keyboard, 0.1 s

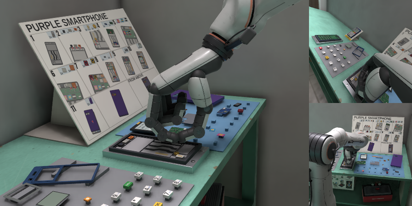R 31 300 679, -3 98 -19, -100 -2 5, 0, tips 24 57 154, 27 74 157, 9 62 99, -14 57 89, -30 57 80. Base. Camera 1098, -2 30 95, 100 5 0

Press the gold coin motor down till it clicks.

> f1 s1 little -1 0 -1
